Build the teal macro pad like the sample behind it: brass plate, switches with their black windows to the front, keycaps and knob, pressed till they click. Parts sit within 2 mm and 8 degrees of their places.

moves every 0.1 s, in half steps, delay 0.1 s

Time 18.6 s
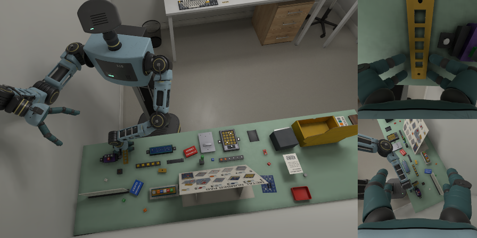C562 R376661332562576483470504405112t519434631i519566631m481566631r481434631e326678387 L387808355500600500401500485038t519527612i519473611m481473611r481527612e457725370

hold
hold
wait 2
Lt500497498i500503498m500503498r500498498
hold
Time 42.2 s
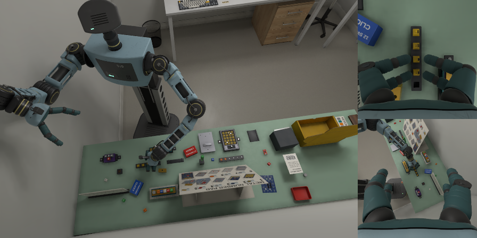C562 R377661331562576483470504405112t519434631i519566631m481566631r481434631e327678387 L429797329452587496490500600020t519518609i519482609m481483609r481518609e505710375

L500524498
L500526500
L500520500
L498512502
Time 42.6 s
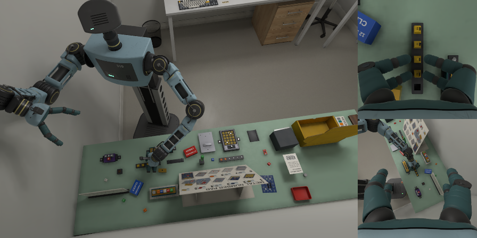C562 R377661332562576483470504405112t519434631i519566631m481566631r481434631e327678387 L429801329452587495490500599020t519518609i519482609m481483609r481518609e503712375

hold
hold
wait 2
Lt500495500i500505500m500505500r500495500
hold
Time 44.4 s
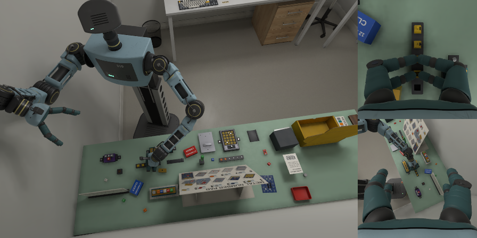C562 R377661331562576483470504405112t519434631i519566631m481566631r481434631e327678387 L429799329452587495490500599000t519507609i519493608m481492608r481508608e505710375

L554444568500500512500t500499499m500502499r500498499
L573454591499500518500
L582468601499502520500r500499500
L582482601499502520500m500501500
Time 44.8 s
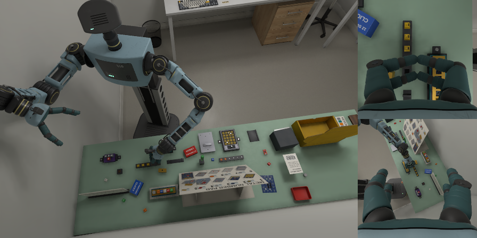C562 R377661332562576483470504405112t519434631i519566631m481566631r481434631e326678387 L439791341445583494490500599000t519506608i519493608m481493608r481507608e518702385

L567500583499502516500
L544520556
L523528531
L509522514500500502500
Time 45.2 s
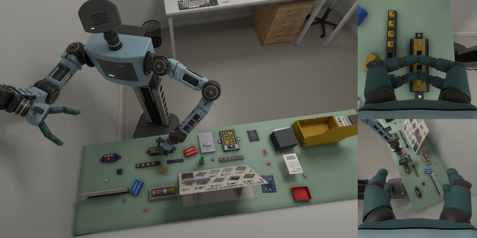C562 R377661332562576483470504405112t519434631i519566631m481566631r481434631e327678387 L448793352439579494490500600000t519506608i519493608m481493608r481507608e524698393

L502510506t500499500
hold
hold
Li500502499
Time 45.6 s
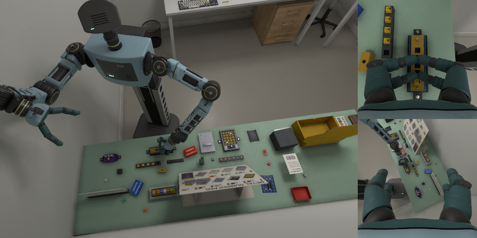C562 R377661332562576483470504405112t519434631i519566631m481566631r481434631e327678387 L448794352439579494490500600000t519506609i519493608m481493608r481507608e524699394

R498500504 L498496502
L490488494500500498500t500502500i500499500m500498500r500502500
L481480481500500496500t500507501i500493501m500493501r500507501
L463478461500500492500t500511500i500490501m500490501r500510501
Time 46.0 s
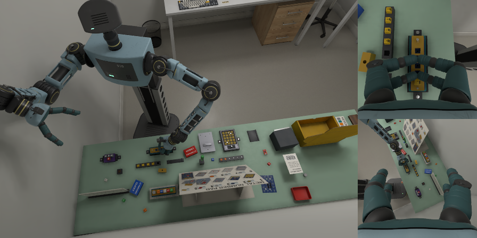C562 R377662332562576483470504405112t519434631i519566631m481566631r481434631e326678387 L447793351439579494490500600002t519509609i519491608m481491608r481509608e524699393

L446482440500500488500t500509500i500491501m500491501r500509501
L431492421501500484500
L423500411501500482500e429536421
L425510415501498482500
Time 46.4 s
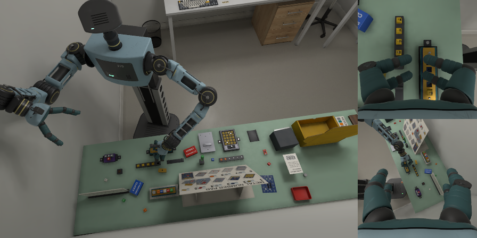C562 R377662332562576483470504405112t519434631i519566631m481566631r481434631e326678387 L438791340445583495491500600019t519518609i519483609m481482609r481518609e517703384

L435518426501498484500
L454528450
L471532471
L486526489498500496500
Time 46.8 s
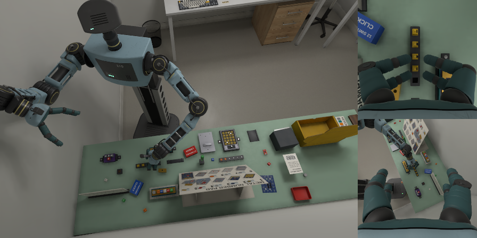C562 R377662331562576483470504405112t519434631i519566631m481566631r481434631e326678387 L429795329451587496490499599019t519518609i519482610m481482609r481518609e506708375

hold
hold
hold
hold
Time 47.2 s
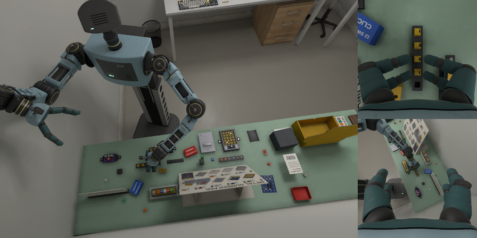C562 R377662332562576483470504405112t519434631i519566631m481566631r481434631e326678387 L429798329452588495490500600019t519518609i519482610m481482609r481518609e505709375

L498506502
L498516504500498500500
L498524504
L500524502
L500518502
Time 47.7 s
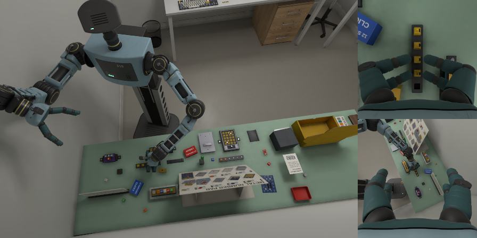C562 R377662332562576483470504405112t519434631i519566631m481566631r481434631e326678387 L429801329452588495489500599019t519518609i519482610m481482609r481518609e503711375

L500512502
hold
hold
hold
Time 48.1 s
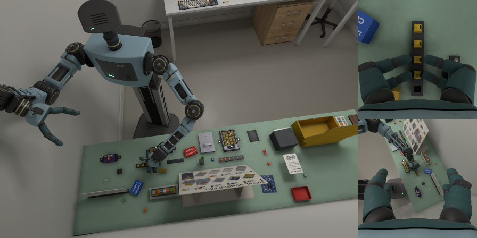C562 R377662332562576483470504405112t519434631i519566631m481566631r481434631e326678387 L429802329452588495489500599019t519518609i519482610m481482609r481518609e503712375

hold
Lt500495501i500505500m500505500r500495500
Lt500495501
Lt500495500i500505500m500505500r500495500
Lt500494500i500505500m500505500r500495500
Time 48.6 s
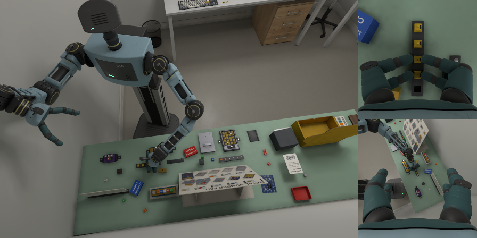C562 R377662332562576483470504405112t519434631i519566631m481566631r481434631e326678387 L429802329452588495489500599010t519513610i519487609m481486609r481514609e503712375

Lt500494500i500505500m500505500r500495500
Lt500495500i500505500m500505500r500495500
Lt500495499i500505499m500500499r500500499
Lt500499499i500501499m500502498r500498498
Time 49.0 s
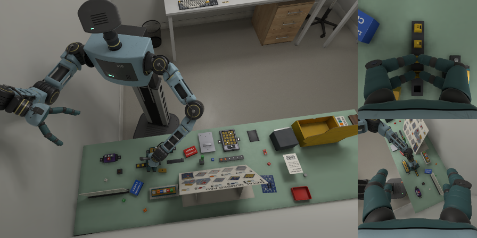C562 R377662332562576483470504405112t519434631i519566631m481566631r481434631e326678387 L429802329452588495489500599000t519506609i519492609m481489609r481511609e503712375

Lt500499498i500502498m500504497r500496497
hold
Lt500498498i500503497m500505497r500495497
Lt500499500i500501499m500503499r500497499
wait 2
L498482504
L502462508
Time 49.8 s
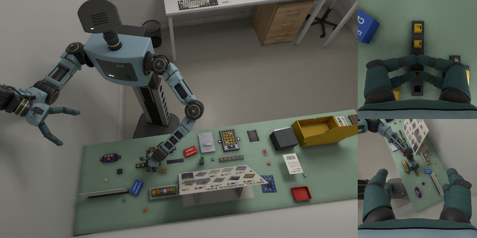C562 R377662332562576483470504405112t519434631i519566631m481566631r481434631e326678387 L429802329452588495489500599000t519506609i519492608m481490609r481510609e503711375

L519446527500500506500
L542442554500502510500
L567448581497502516500
L582460597497502520500
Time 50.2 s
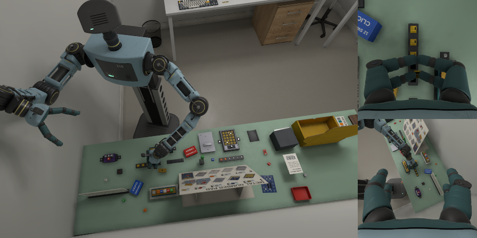C562 R377662331562576483470504405112t519434631i519566631m481566631r481434631e326678387 L436793337447585494490501599000t519506609i519492608m481490609r481510609e513706380

L584474601499500520500
L577488593499500518500
L555508570
L534526543500502508500
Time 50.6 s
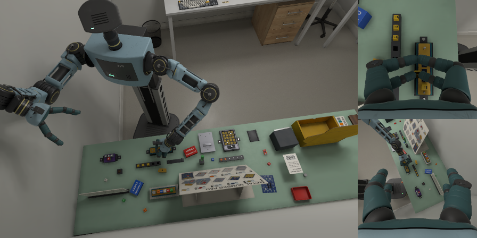C562 R377661332562576483470504405112t519434631i519566631m481566631r481434631e326678387 L447791350440580493489501599000t519506609i519492608m481490609r481510609e524698393

L515526523
hold
hold
hold
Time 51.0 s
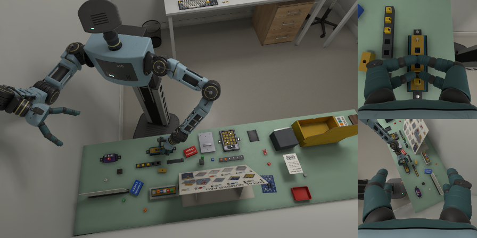C562 R377662331562576483470504405112t519434631i519566631m481566631r481434631e326678387 L449794352439579494490500600000t519506609i519492608m481490609r481510609e524699394

hold
hold
hold
L496506500
L496510500
